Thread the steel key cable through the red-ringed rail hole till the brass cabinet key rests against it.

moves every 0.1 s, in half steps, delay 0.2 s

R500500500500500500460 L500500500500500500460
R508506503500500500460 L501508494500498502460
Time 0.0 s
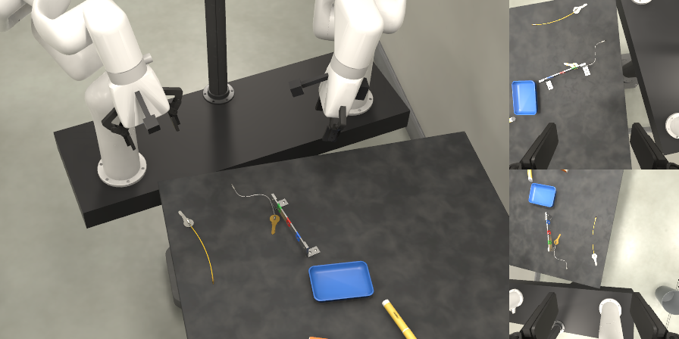C549 R454812553524596485409517462089e377788641 L544828576478597492490506599089e575769686

R521514509500500500460 L502522486497496508460
R542532519500500500460 L503546474496490516460
R561546527500498500465 L505566462493484523460
R571558533 L503580454491482527479
R573562533500500502500 L502584452490482531500
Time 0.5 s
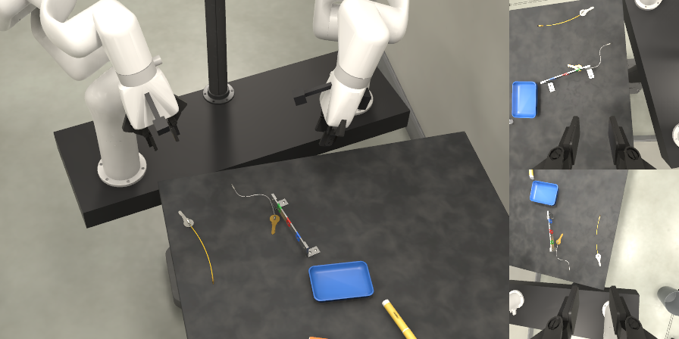C549 R460817555524596485409517462033e377788641 L544834572471595489485507599032e575768685

R573566533502500504500 L498582451490482531500
R571570533503498506500e521474474 L496582453492482533500
R567574532505498507500e526470469 L491580457492482533500
R561576529505498509500e536466468 L489580458494482532500
R557582527507498511500e546462465 L488572462494484530500
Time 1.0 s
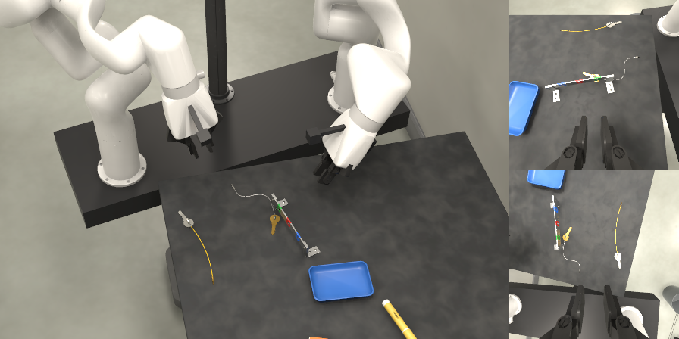C549 R478833564520597487409514461026e381784638 L543855560449583478468506595018e574768675

R553584525509498511500 L490564469495486526500
R544588521509500513500 L491542477496490520500
R538592519509498513500 L492526485496494514500
R529590513509498513500 L497514492497496508500
R515578508509498513500
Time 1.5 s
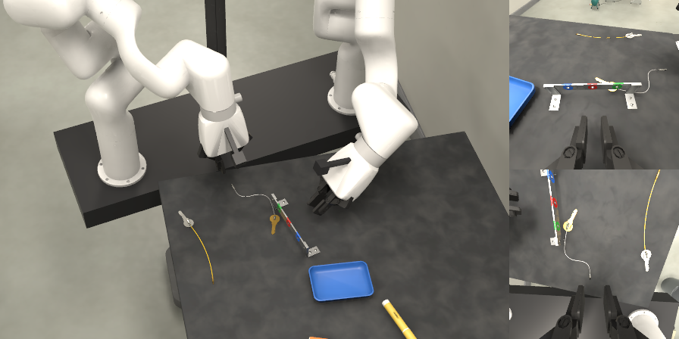C549 R491855570509599494408506461026e394774629 L540870552436570469457501590018e571770659

R508556503505500509500 L498500500
R504542502503500506500
R500520500502500502500
R500508500
hold
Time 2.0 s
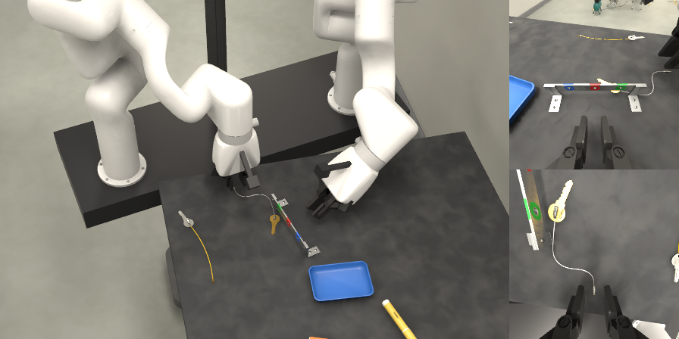C549 R495871572500600500408500460026e409769621 L540871552435568467456501590018e571771657

R500500500
hold
R500502500
R500510502500498500500
R500520502500494500500
R500528502500494500500
R500530500500494500500
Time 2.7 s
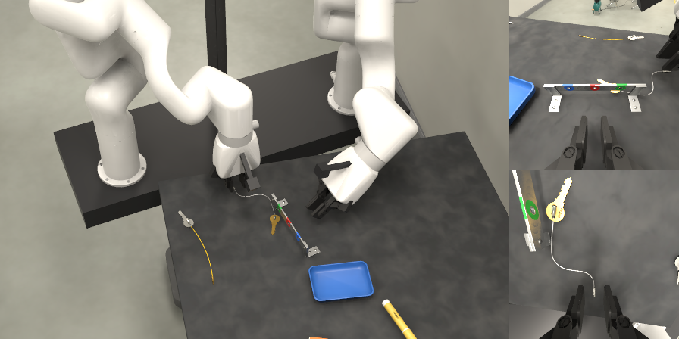C549 R495872572500600500408500460026e410769620 L540871552435568467456501590018e571771657

R500526502
R500518500
R500510500
R500506500
hold
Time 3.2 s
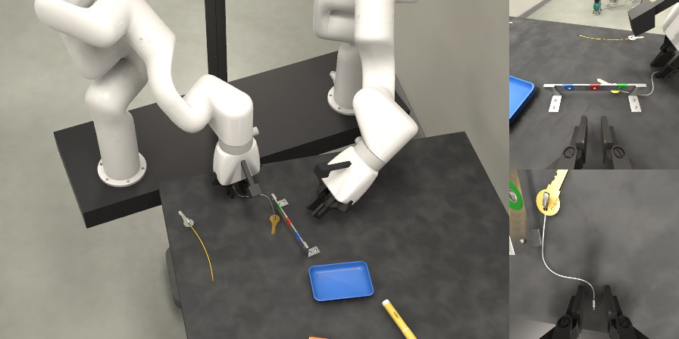C549 R495878572500600500410500456026e413769618 L540871552435568467456501590018e571771657

hold
R498504500500500500490
R498504500500500500490
R498504500500500500478
hold
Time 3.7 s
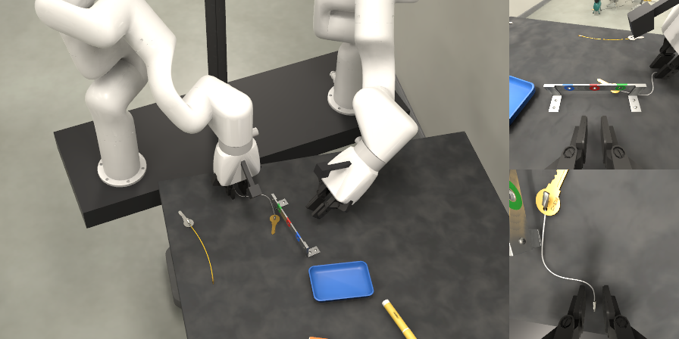C549 R495878572500600500410500456017e413769618 L540871552435568467456501590018e571771657

hold
hold
R500500500
R497486496500502500500
R493468491500506500500
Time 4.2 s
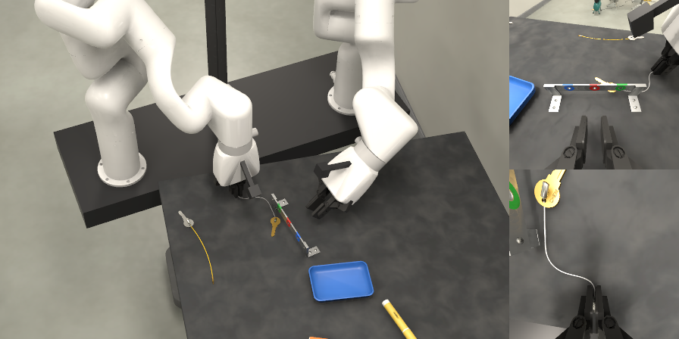C549 R495879572500600500410500456003e413769618 L540871552435568467456501590018e571771657

R492444483500518500500
R488434478500530500500
R487432472500538500500
R489440471500538502500
R492450469502538502500
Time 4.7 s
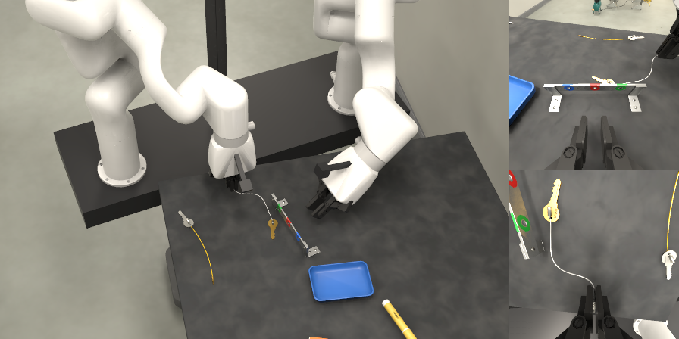C549 R492867568501600500405501470003e408769622 L540871552435568467456501590018e571771657

R494456469500540502500
R498464468500540500500
R500470468500538500500
R500478468500538500500
R502484468500538500500
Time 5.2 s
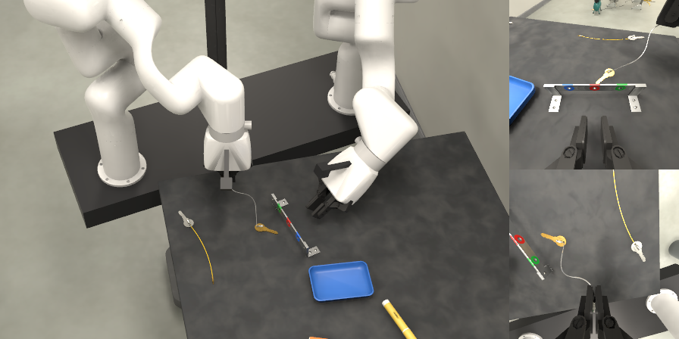C549 R491855559500600500400500508003e408770624 L540871552435568467456501590018e571771657

R506488466500538500500
R508496469500538502500
R510498471500538502500
R512500471500538500500
R512506471500538500500
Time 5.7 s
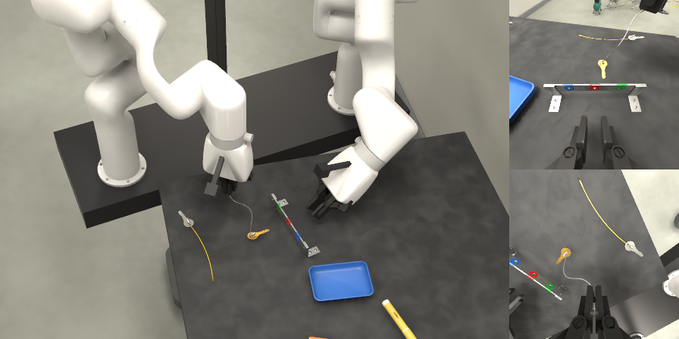C549 R492852552500600500408500538003e412769621 L540871552435568467456501590018e571771657

R513510473498538500500
R515512476498536500500
R515514476498538498500
R517518478500538498500
R518518482500536500500
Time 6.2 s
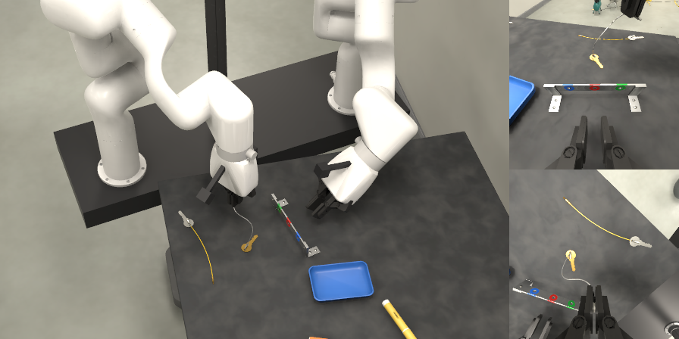C549 R495854545500600500426500567003e418768617 L540871552435568467456501590018e571771657

R520518482500536500500 L494504497500500504500
R522522483500536500500 L487508492497500510500
R530532481500528500500 L475514487492500517500
R540544483500516500500 L468516484489500523500
R552550490498506500500 L464516484487500523500
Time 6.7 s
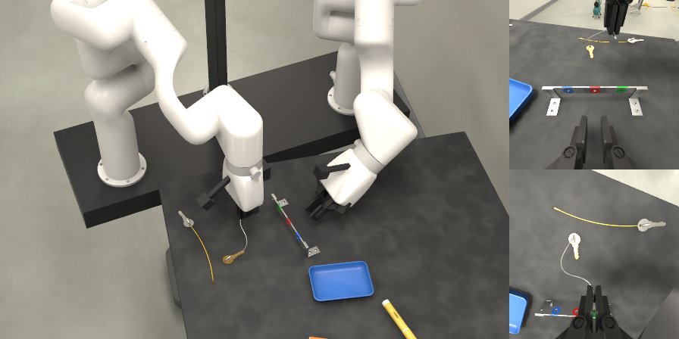C549 R500860540500600500451500587003e425768611 L538872551432565466456500590018e571771656

R557548499 L468510484487500521500
R554538506 L475506487492500513500
R539524507 L485504492
R525510507500500498500 L488498497
R515504508 L492502499
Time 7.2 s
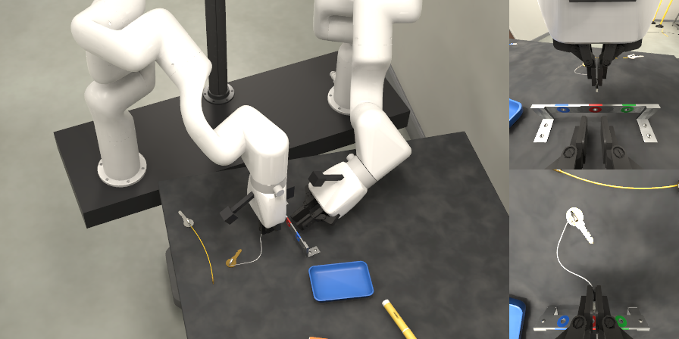C549 R513871539499600500456500590003e435771602 L531875547422550462456500590018e569774648

hold
R502498500
hold
hold
hold
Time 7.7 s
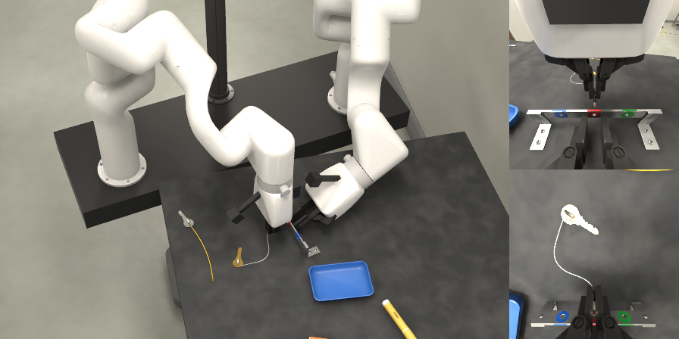C549 R516872540500600500456500590003e437771600 L529875547422550462456500590018e569775647

R502500500
R506500501
R510500503
R511500505
R511500507
R511500505
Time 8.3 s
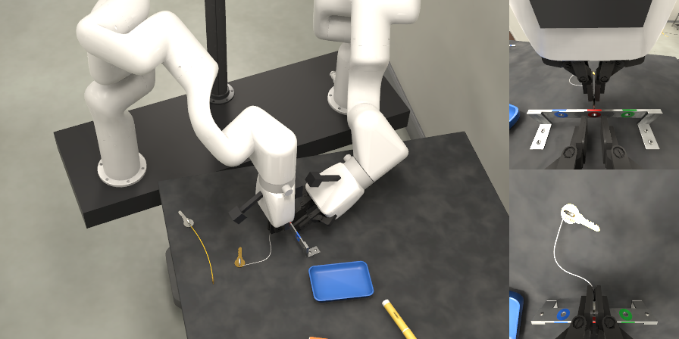C549 R517872540500600500456500590003e437772600 L529875547422550462456500590018e569775647

R511500505
R511500505
R509502505
R507500505
L500500498
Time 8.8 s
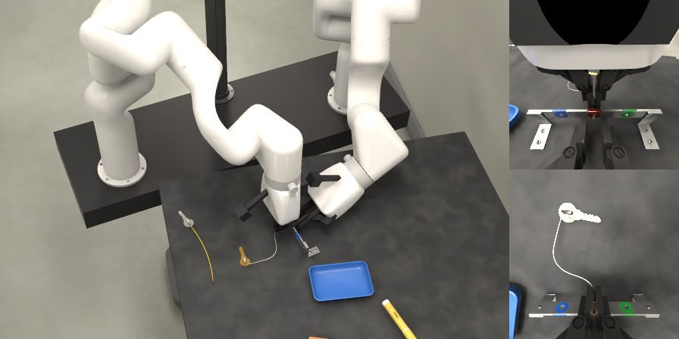C549 R520872542500600500456500590003e439772599 L529875547422550462456500590018e569775647

hold
hold
hold
L500500500500500500482
hold
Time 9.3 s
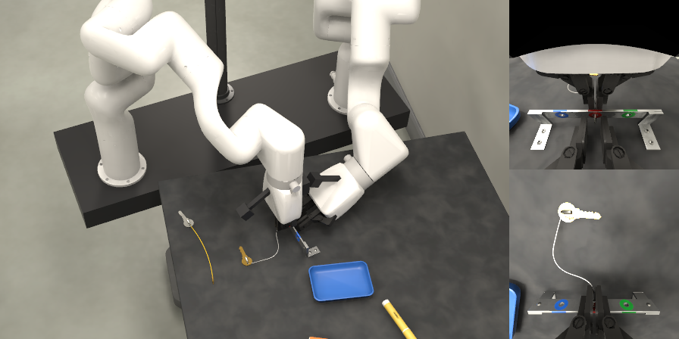C549 R521872542500600500456500590003e439772599 L529875547422550462456500590018e569775647

hold
hold
hold
hold
R500500500500500500520
hold
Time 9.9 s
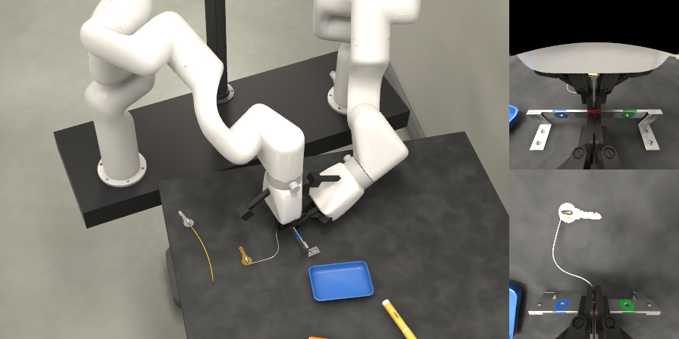C549 R521872542500600500456500590003e439772599 L529875547422550462456500590002e569775647

hold
R500500500
hold
hold
R496494500 L506500503
R492480497497500496500 L513500508
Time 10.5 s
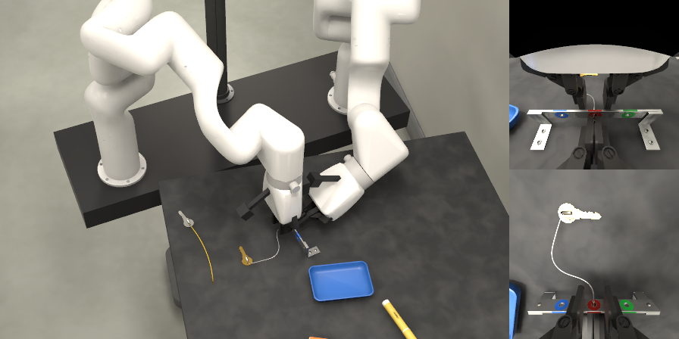C549 R521872542500600500456500590026e439772599 L529875547422550462456500590002e569775647

R487466494491500487500 L529498513502500498500
R482462496484500478500 L544498521502500496500
R476462499481500472500 L559498529502500496500
R475460503479500469500 L568500536503500494500
R471458503479502469500 L574498535503500494500
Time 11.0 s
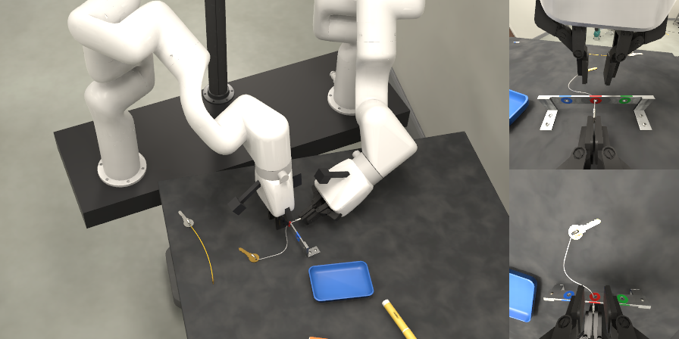C549 R518865542511599493456511589026e433770605 L536875550423552462456500590002e570774649

R469462508479500469500 L576498537503500494500
R467460510480500467500e421506557 L570500535504502497500
R462462514480500467500 L564500534505502495500
R458460515479500469500 L557498529
R457464519481500472500 L548498524502500496500
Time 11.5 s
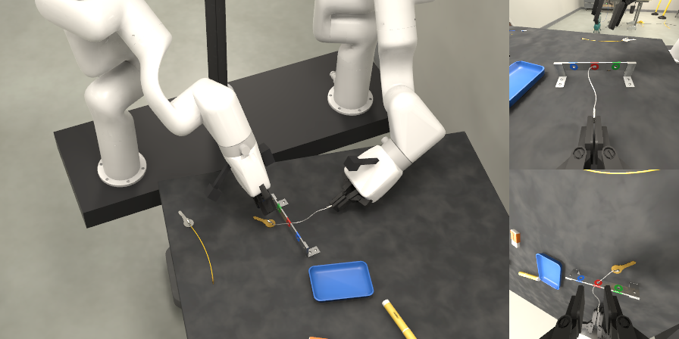C549 R509854544540588473465542584026e410769624 L556875560426557464456500590002e575771657

R464468516483500476500 L532500516
R472480513488500482500 L521500511
R487488509493500489500 L513500506500500498500
R494496503
L502500498500502498500
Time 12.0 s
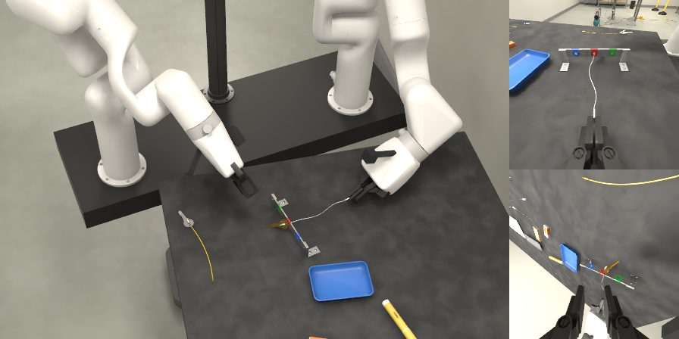C549 R501847547555575463474557578026e395775633 L564875564427558464456500590002e577770660

L501502494500506498500
L499502490503512494500
L498504484505520493500
L494502479505526491500
L493504477503528488500
